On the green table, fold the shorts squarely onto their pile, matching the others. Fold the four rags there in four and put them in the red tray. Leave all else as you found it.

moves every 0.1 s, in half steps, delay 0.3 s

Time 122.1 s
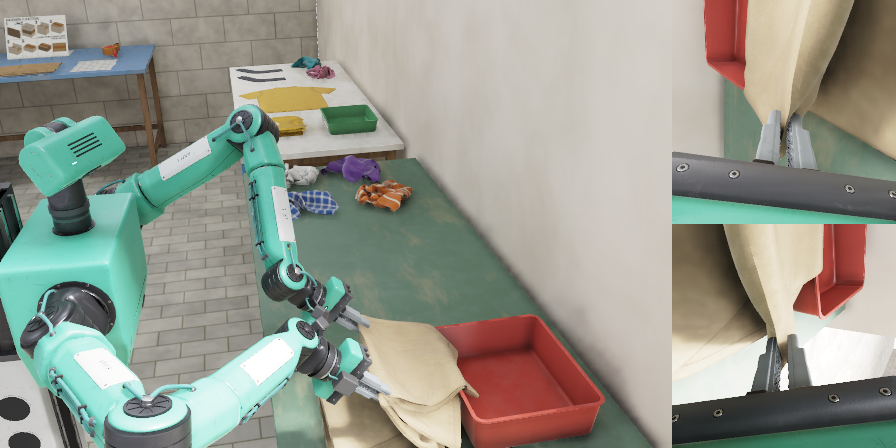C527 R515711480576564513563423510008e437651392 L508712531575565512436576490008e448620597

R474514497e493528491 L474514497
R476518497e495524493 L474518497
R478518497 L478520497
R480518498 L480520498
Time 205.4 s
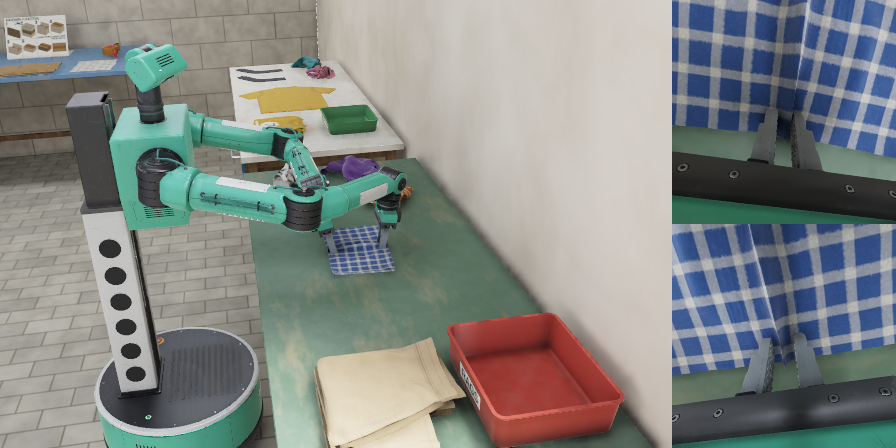C527 R528745689487599498487500599013e472682623 L490746682524597503513500401014e452690770

hold
L498504502
R498504500500500500495
hold
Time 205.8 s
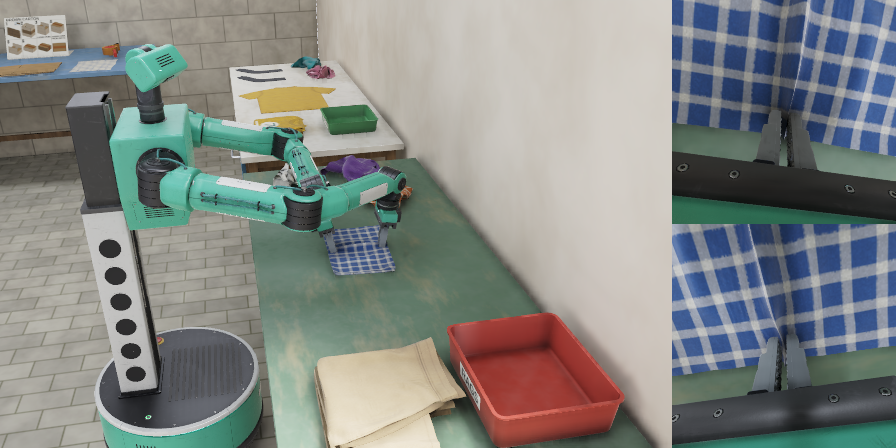C527 R528745689487599498488500599007e472682623 L490746682524597503513500401008e452690770

L496504502
hold
L498504502500500502495
hold
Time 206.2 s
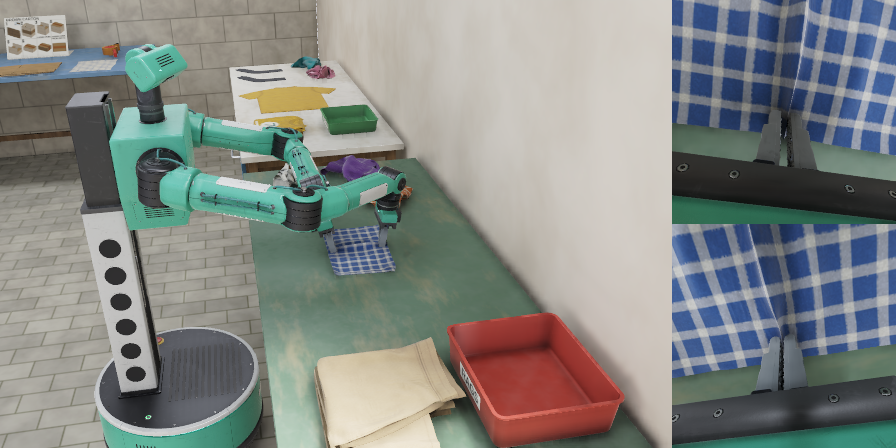C527 R528745689487599499488500599002e472682622 L490746682524597503513500401008e452690770

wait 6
R500498500 L498500502
R500494500 L498494502
R498486502 L498486502
R496476502 L496476502
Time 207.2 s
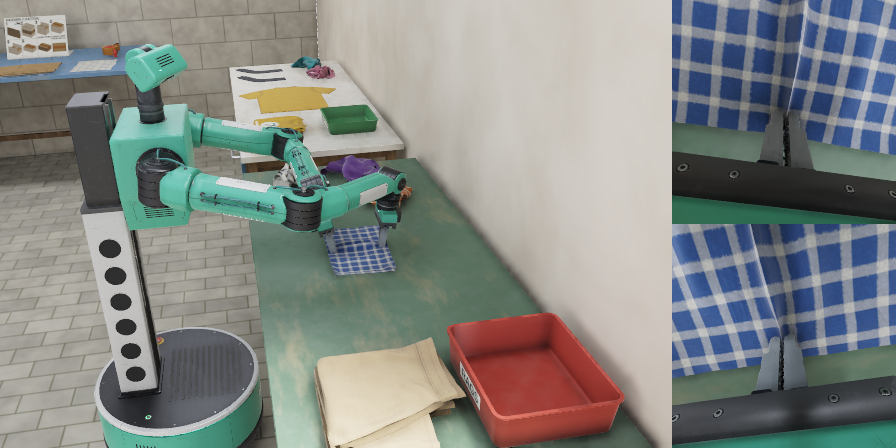C527 R528745689487599498488500599002e472682623 L490746682524597503513500401003e452690770

R496468502 L496470502
R498466502 L498468502
R498466502 L498466502
R498468502 L498466502
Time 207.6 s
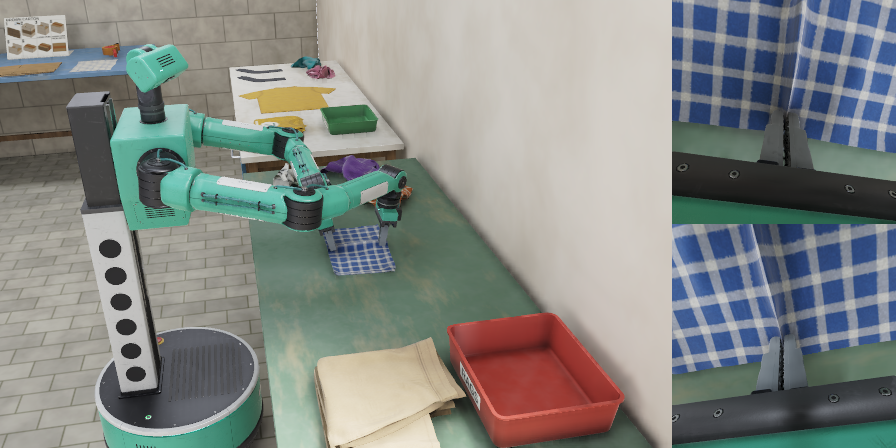C527 R528742689487599498488500599002e472680622 L490743682523597503513500401003e453688771

R498470502 L498470502
R498472502 L498474502
R498478502 L498480502
R498486502 L498486502
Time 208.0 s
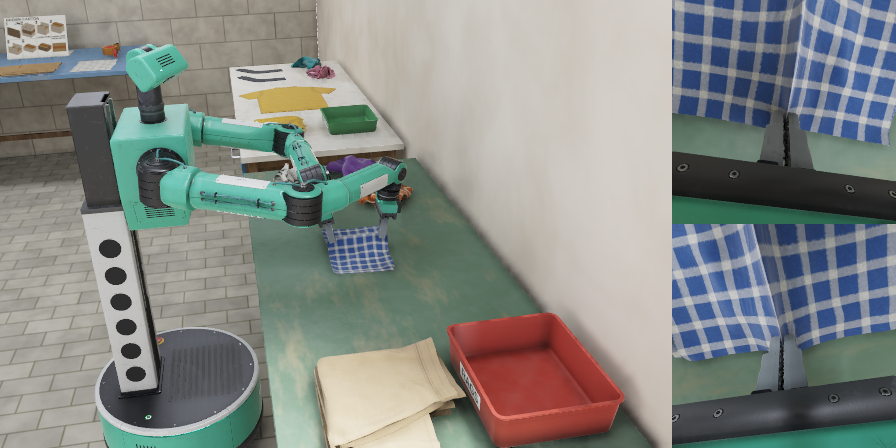C527 R528736689487599498488500599002e472677622 L490737682523597503513500401003e453685771

hold
R498496502
hold
hold
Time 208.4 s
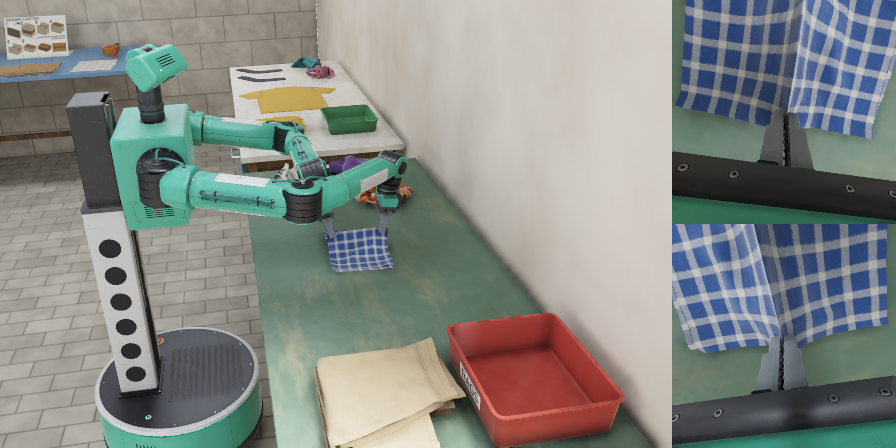C527 R528732689487599498488500599002e472675622 L490734682523597503513500401003e453684771

hold
R498490502 L498490502
R498480502 L498480502
R498466502 L498466502
R498456500 L498454502e502476500
R498444500 L496444500e502468500
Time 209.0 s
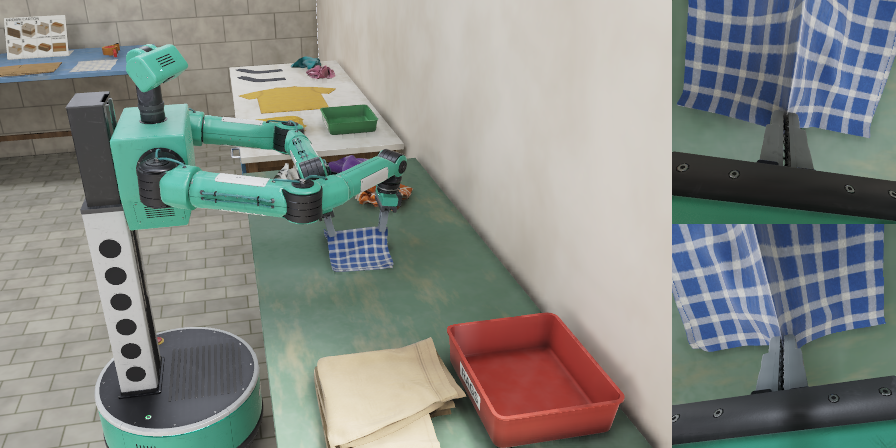C527 R528730689487599498488500599002e472675622 L490732682523597503513500401003e453683771

R498438502 L496438500e502468500
R498434502 L498434502e502466498
R498434504 L498434502
R498438502 L498440502
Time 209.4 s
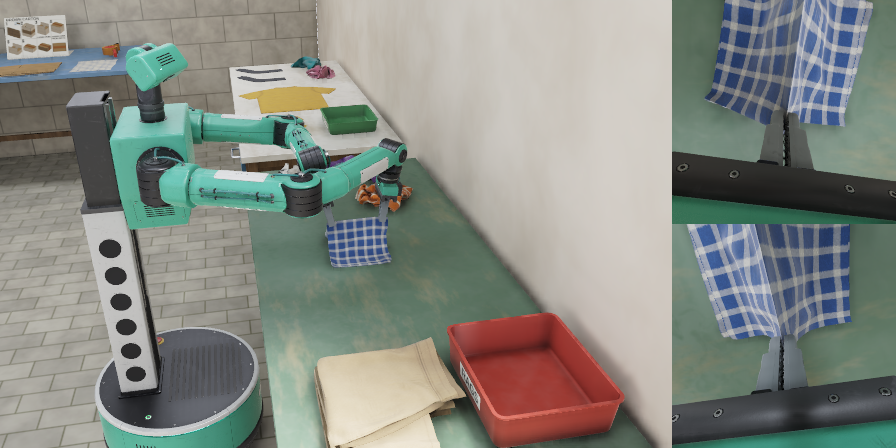C527 R528720689487599498488500599002e472669622 L490721682524597503513500401003e454677771

R496450502 L496450502
R498462502 L498464502
R498474502 L498474500
L498486502
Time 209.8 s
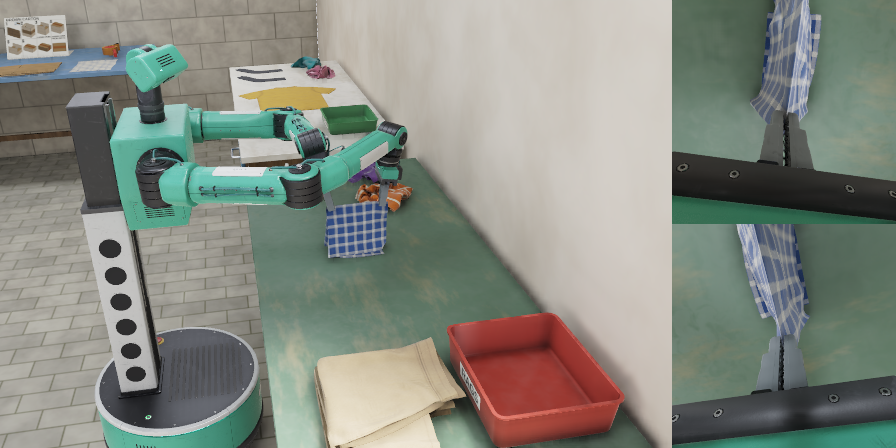C527 R528708689487599498488500599002e472664622 L490709682523597503513500401003e454670770

R498494502 L498494502
L498498502498500498500
hold
hold
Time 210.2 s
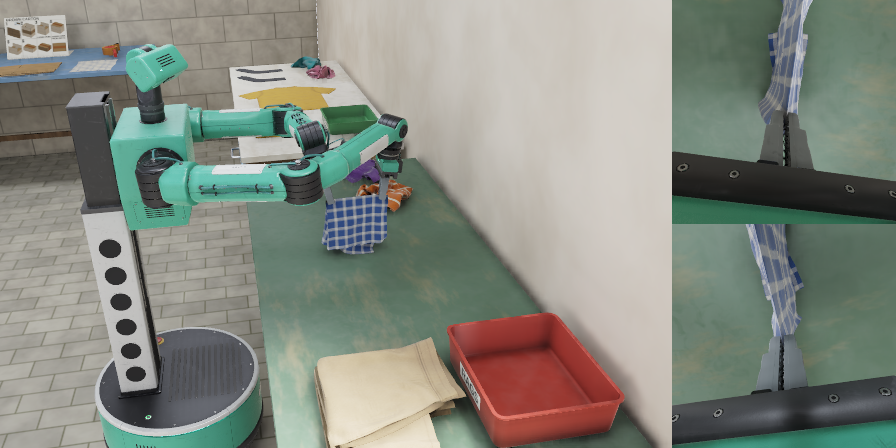C527 R528705689487599498488500599002e472662623 L490706682523597503513500401003e454669769

hold
hold
hold
hold
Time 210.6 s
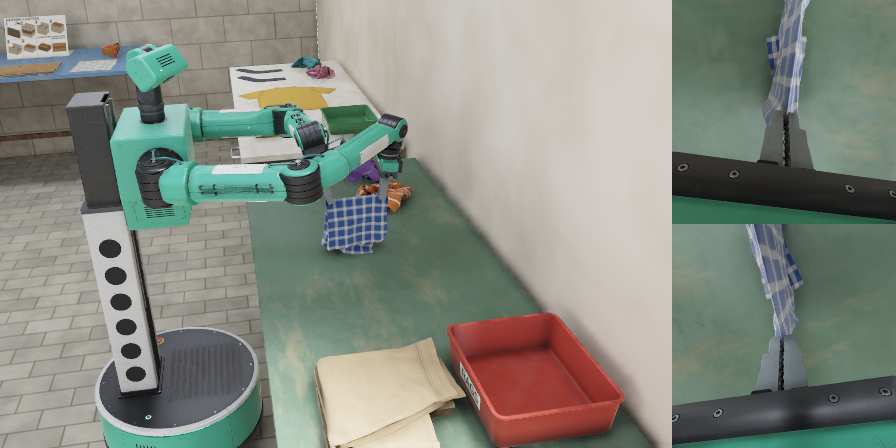C527 R528705689487599498488500599002e472662623 L490706682524597503513500401003e454669770

hold
hold
R496492502500504500500 L495494509500506500500
R494484503500510500500 L492488517500510500500
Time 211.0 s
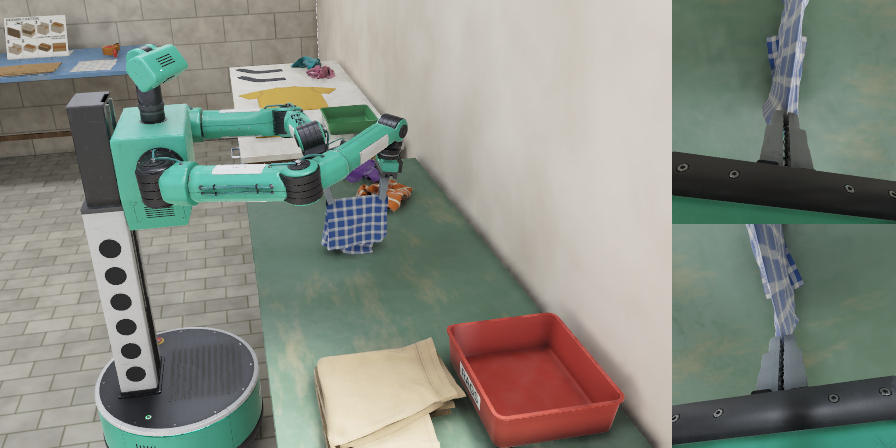C527 R528705689487599498488500599002e472662623 L490706682524597503513500401003e454669770

R491474507500516500500 L488480531500516500500
R489470511500522500500 L485474539500520500500
R486466515500526500500 L482468550500526502500
R482466518500530500500 L479466558500532502500e493490564
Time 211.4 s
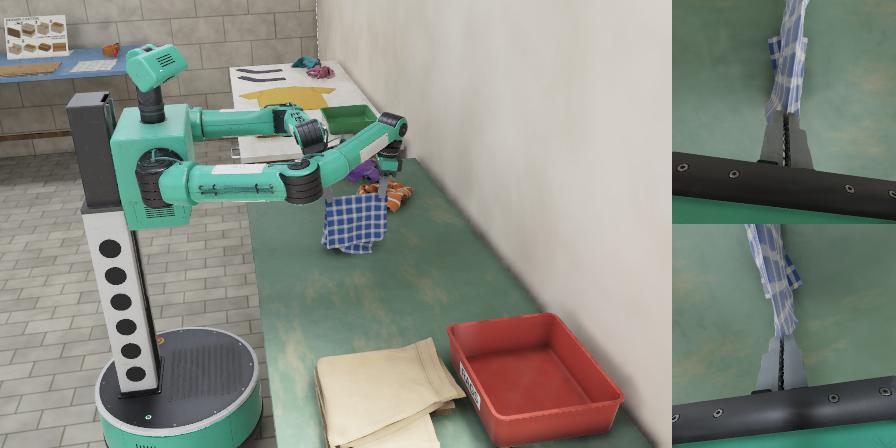C527 R527702690486599499494500600002e472661623 L489704685524597501506500400003e454668774

R480472520500532502500 L481466562502532504500e488488571
R479480522502532504500e499492506 L481466562501532506500
R477486524503530508500 L480470564503530510500
R475486527505530513500 L482470568504528515500e483470558
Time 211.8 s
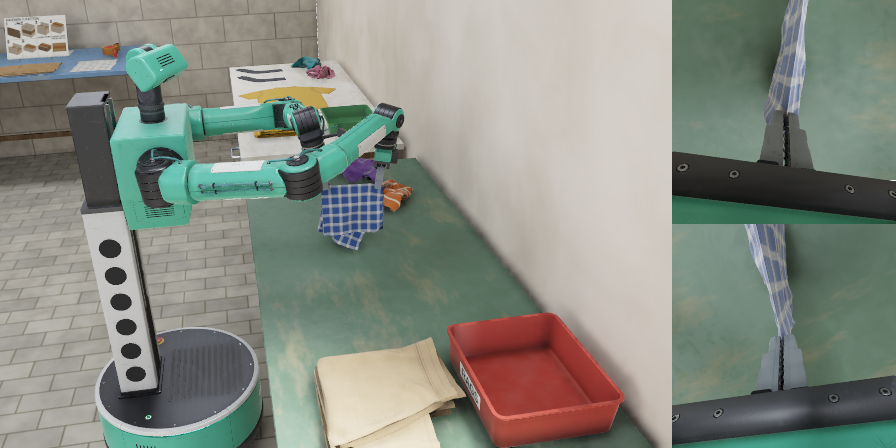C527 R523696694485599502518500598002e472659623 L486697698523597496482500402003e452666787

R472494531506530515500 L480474572506528517500e479466560
R472494533506530515500 L482470570506528515500e477462556
R470494535505528513500 L480474568506528515500e476462552
R470496533505528513500 L482474564506528517500e477460544
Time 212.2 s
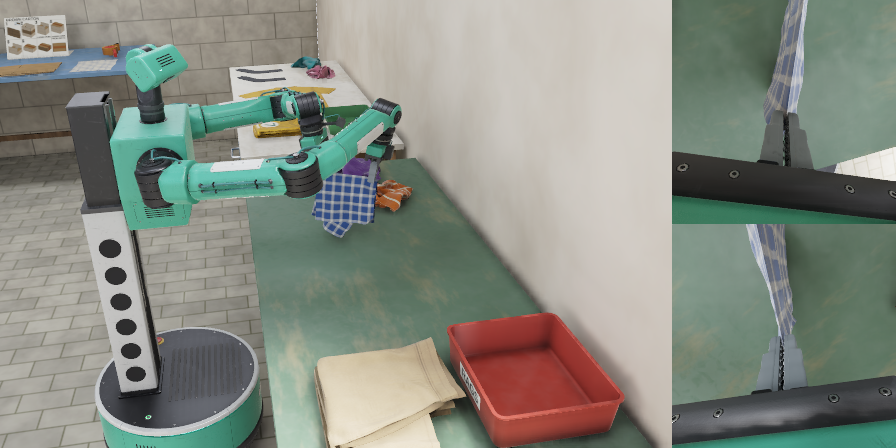C527 R519694699479597509536499593002e472659624 L483692711514599495464500407003e449660800

R470498533508526515500 L485472561508526519500e478456532
R472502531512524518500 L488472555512524519500e482452518
R470506529516524520500 L488474549516522520500e485450504
R471508527518522520500 L490474547518520522500e489450495
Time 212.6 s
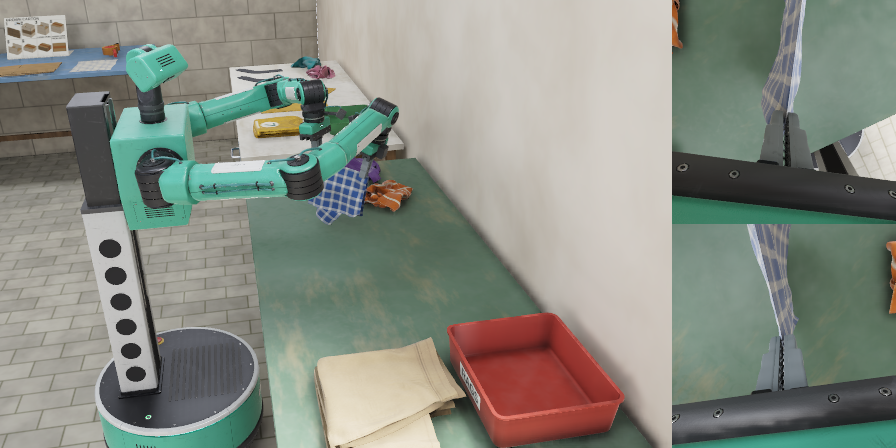C527 R512693707470593519555500584002e472660624 L480686725501600498445499417003e444652809

R471512527518522520500 L493474545520520522500e489448487
R470514529518522520500 L495472544520520520500e490450483
R470514531518522520500 L493474543520520520500e490452481
R470514533518520520500 L493476541520520522500e493456477
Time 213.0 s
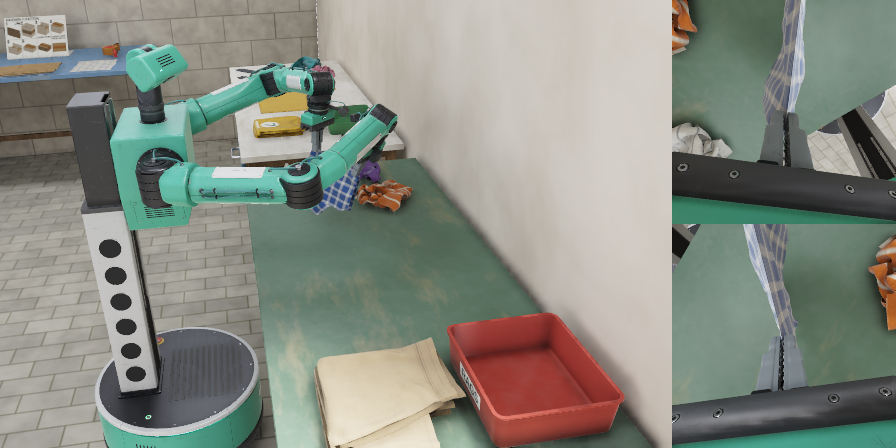C527 R506695713461585536567500574002e472667621 L479681735486598511433499426003e441641810

R472516535520516520500 L491476539522516523500e493456471
R472518537522512521500 L492478535524512523500e494456465
R471518539524510521500 L492480533526508521500e489440452
R471518543524508521500 L492478533528508521500e481424439
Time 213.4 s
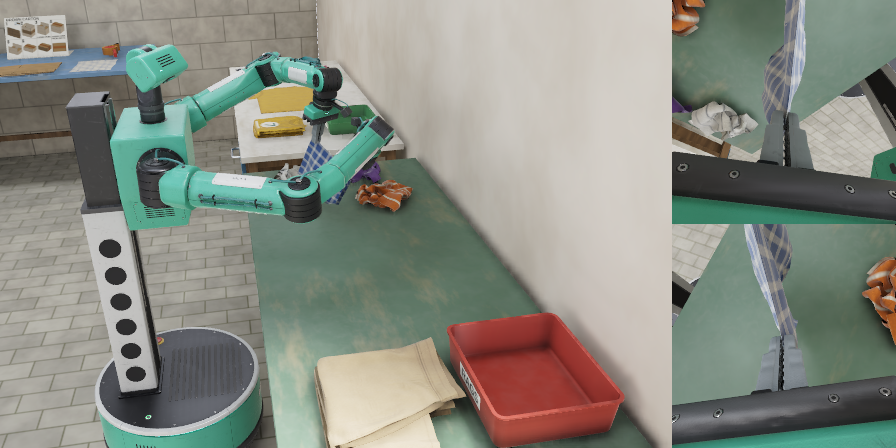C527 R501697719455574550575501566002e471675618 L478677742476594524425497434003e438631806

R470518547526508521500 L490478531528506521500e475418425
R470518549526508519500 L491478529528506521500e474424414
R473518545522506517500 L493482527526506519500e476438413
R477516540518504516500 L495484522522504515500e481454421
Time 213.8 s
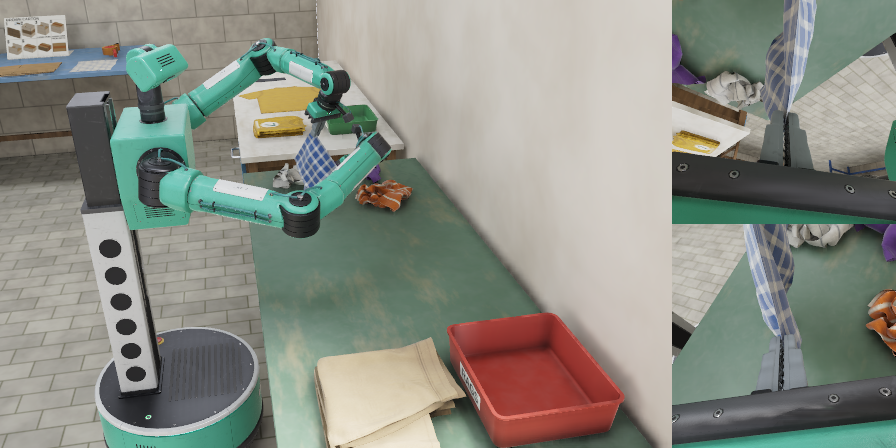C527 R495700728448556564579502562002e470686618 L477674748464583542421496439003e434616795

R482516530515504512500 L496486518517504510500e487472436
R487512523509504507500 L497488512511502507500e493484455
R495508511504502502500 L495492507507502505500e499496474
Le502500486
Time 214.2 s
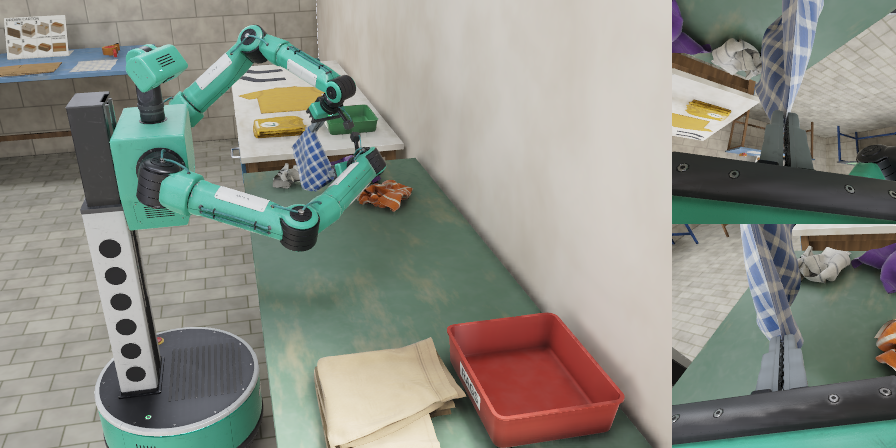C527 R490702737444540573580503560002e469695621 L476672753457572554420496441003e430606780

hold
hold
hold
hold
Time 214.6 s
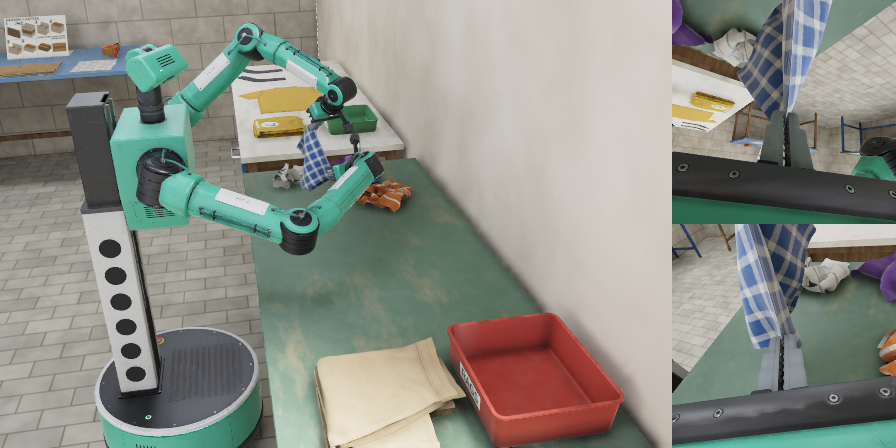C527 R489703738444537574581503559002e469697621 L476671753456570556419496441003e429604777

hold
hold
hold
hold
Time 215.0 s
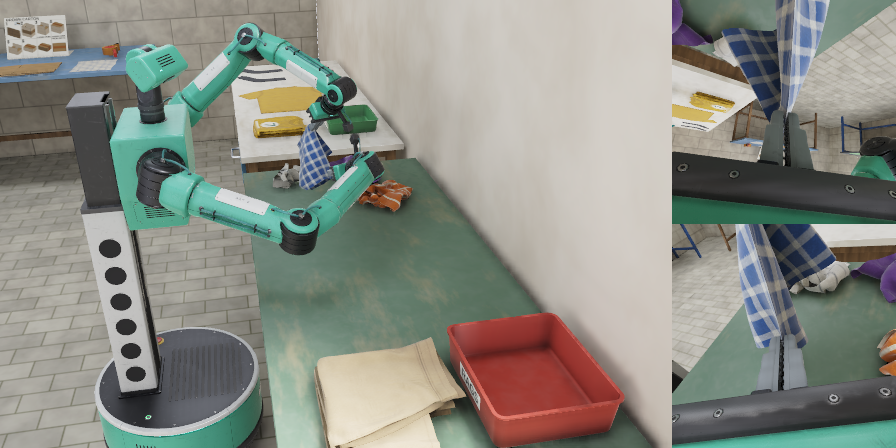C527 R489703738444537574581503559002e469697621 L476671753456570556419496442003e429604777

hold
hold
hold
hold
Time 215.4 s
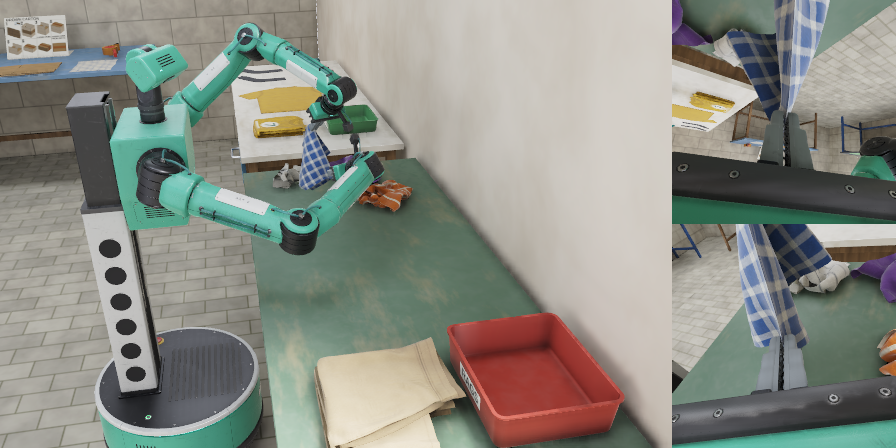C527 R489703738444537574581503559002e469697621 L476671753456570556419496442003e429604777

hold
hold
hold
hold
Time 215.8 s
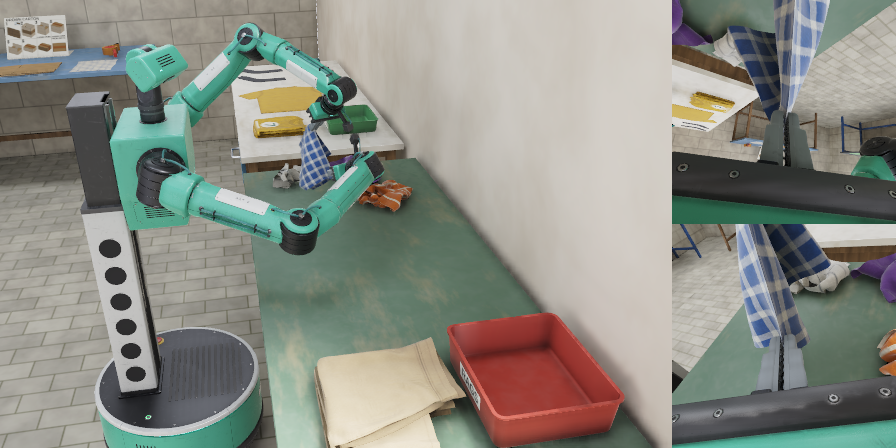C527 R489703738444537574581503559002e469697621 L476671753456570556419496442003e429604777

hold
hold
hold
hold
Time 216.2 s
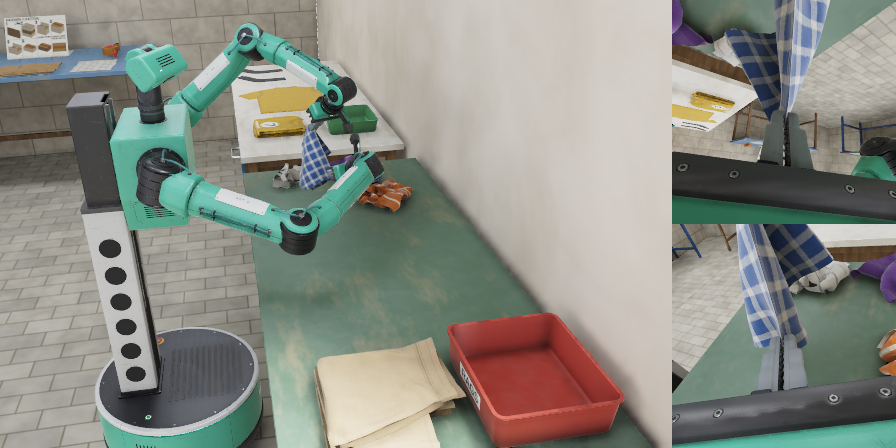C527 R489703738444537574581503559002e469697621 L476671753456570556419496442003e429604777

hold
hold
R498502502498502500512
R498500504498502500524
R495498505
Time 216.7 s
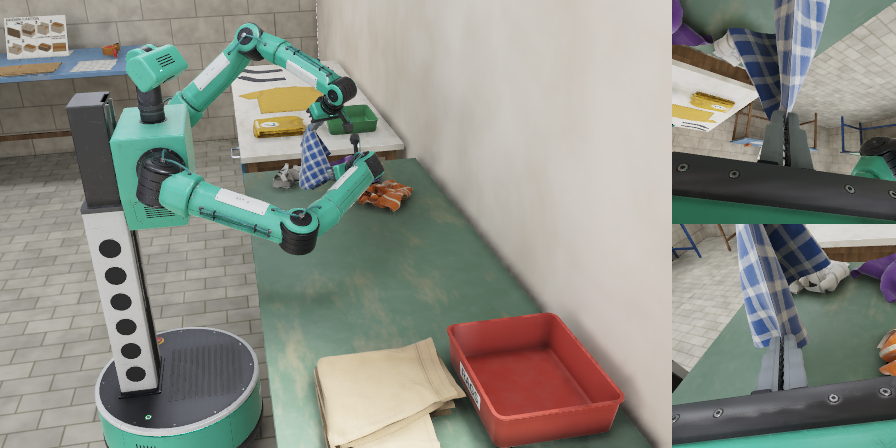C527 R489703738444537574581503559002e469697621 L476671753456570556419496442003e429604777

R493498509
R488500513
R486502516
R486502518
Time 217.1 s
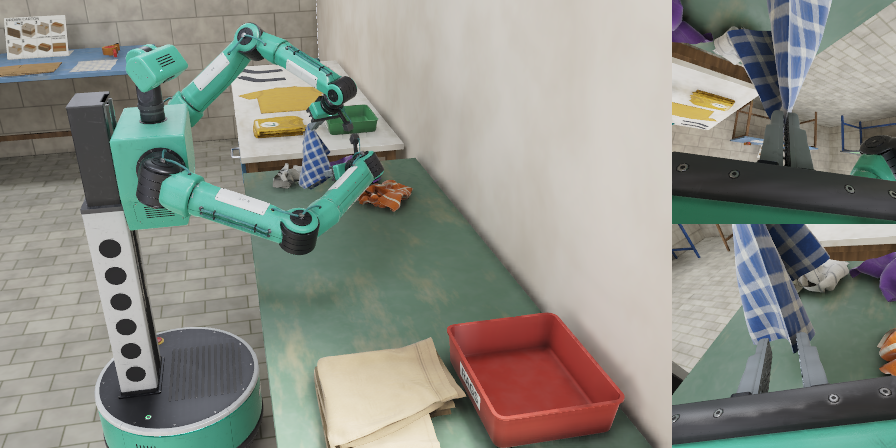C527 R489703739445538574581503558026e469697622 L476671754455569557419496441003e429604777

R486500518
R488500513
hold
hold
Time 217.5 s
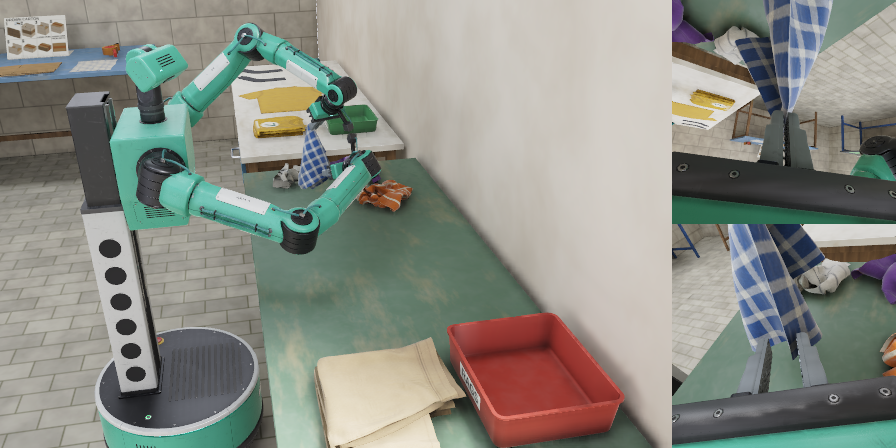C527 R487703742445538574581503558026e469697623 L476671754456569557419496441003e429604777

hold
hold
hold
hold
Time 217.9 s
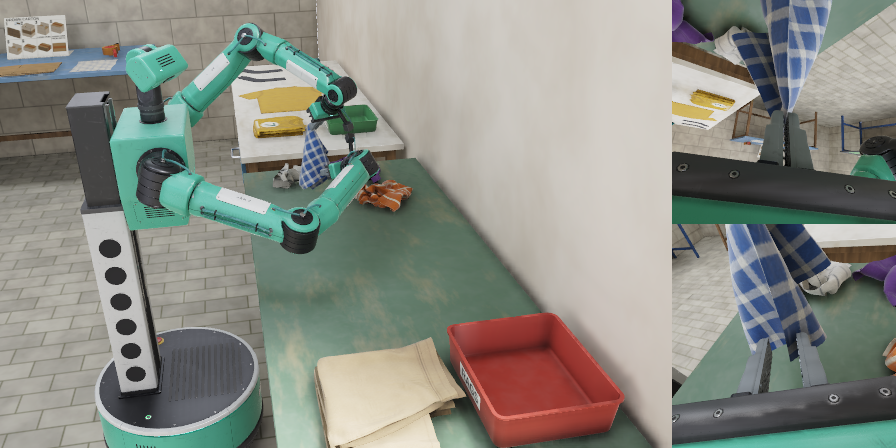C527 R486703743445538574581503558026e469697624 L476671754456569557419496441003e429604777

hold
R498498500500500500529
R500498502
R500498504500500498540
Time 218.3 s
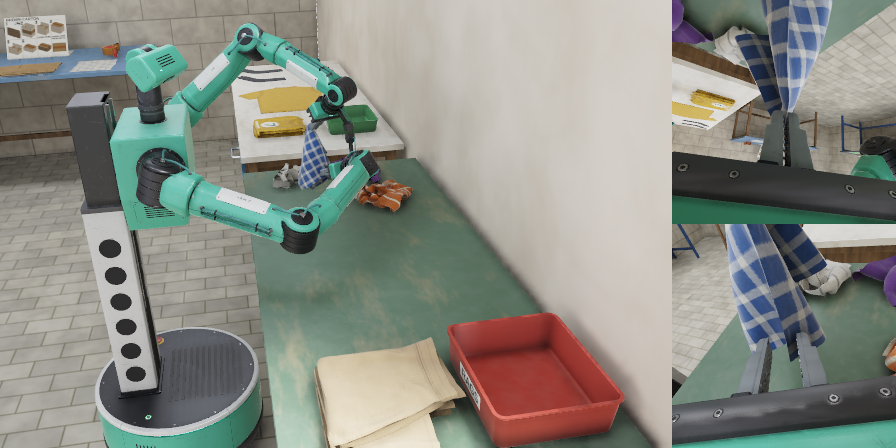C527 R486703743445538574581503558026e469697624 L476671754456569557419496441003e429604777

R499498508500500498526
R497500510500500500512
R490504515
R484504518
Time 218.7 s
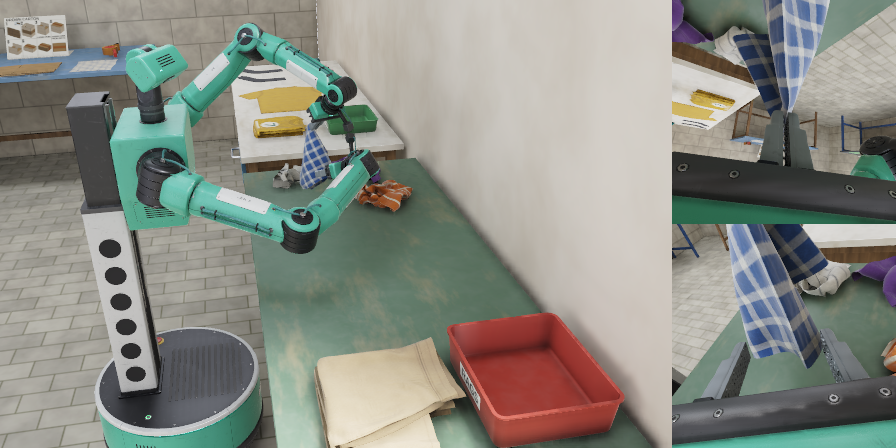C527 R486703744445538574581503558080e469697624 L476671754456569557419496441003e429604777

R482504520
R484504520
R488504515
hold
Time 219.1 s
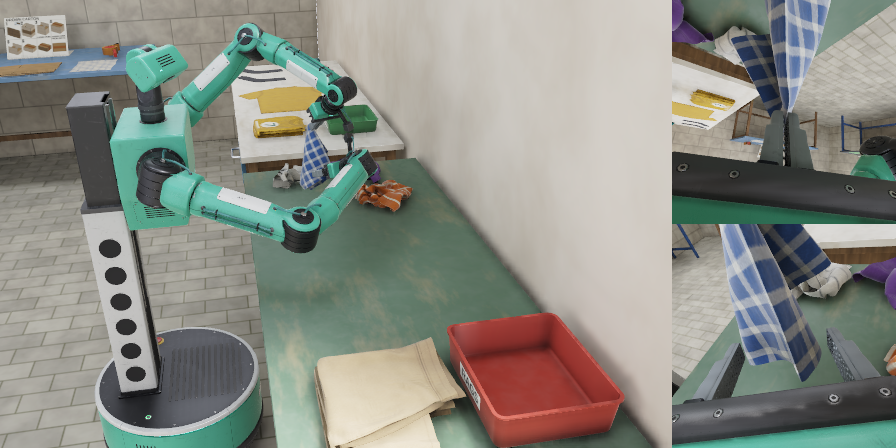C527 R484704747445538574581503559084e469698626 L476671754456569557419496441003e429604777

hold
hold
hold
R498498500
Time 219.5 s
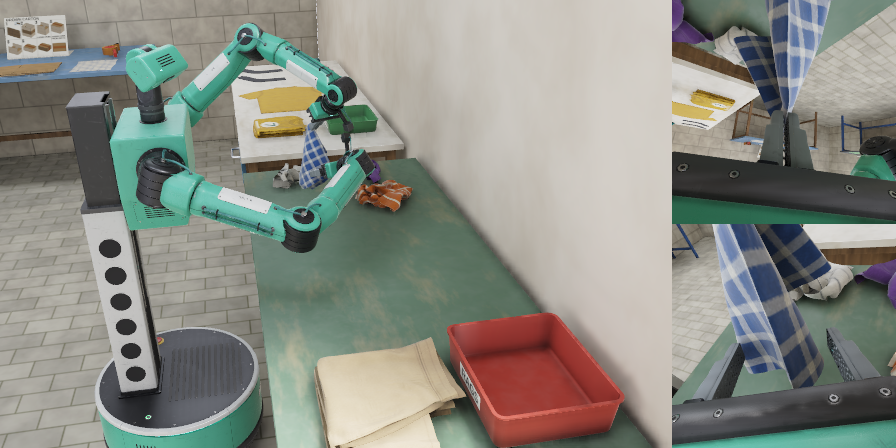C527 R483705749445538574581503558084e470699627 L476671754456569557419496441003e429604777

hold
hold
hold
hold
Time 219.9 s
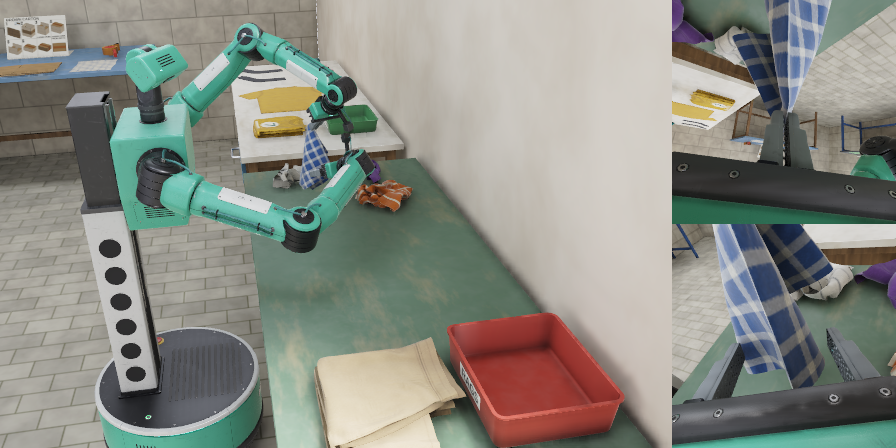C527 R483705749445538574581503558084e470699627 L476671754456569557419496441003e429604777

hold
hold
hold
hold
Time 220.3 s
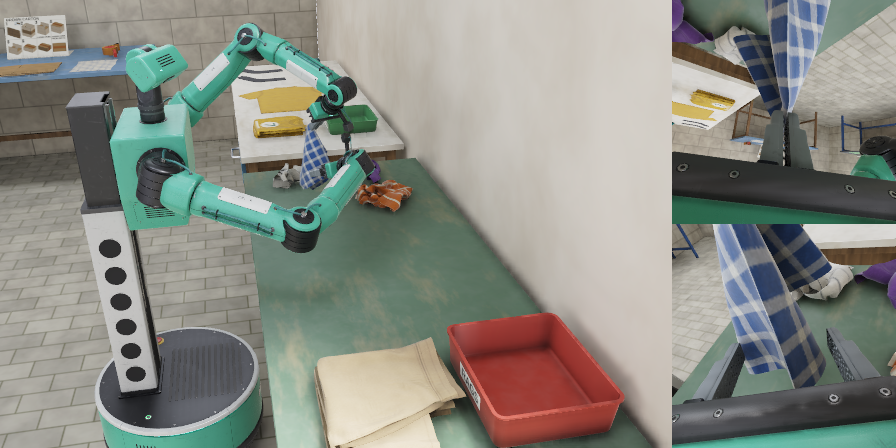C527 R483705749445538574581503558084e470699627 L476671754456569557419496441003e429604777

R498498500500500500483
hold
hold
hold
R496498502500500500483
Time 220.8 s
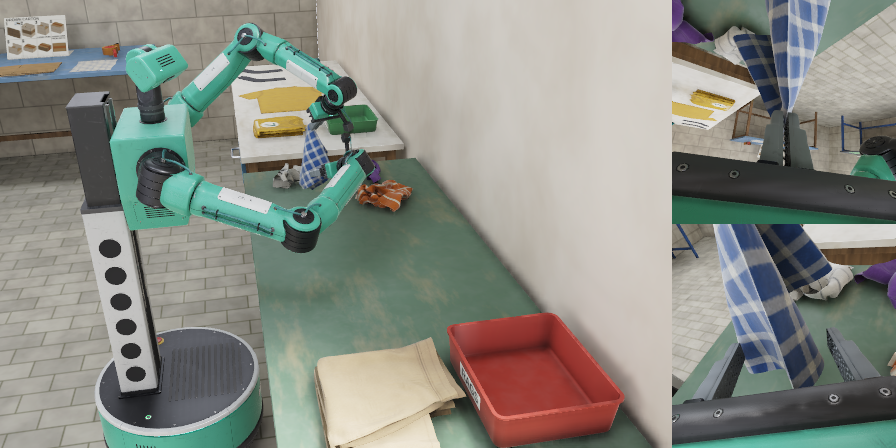C527 R483705749445538574581503558068e469699627 L476671754456569557419496441003e429604777

hold
R496498500
hold
R498498500500500498490
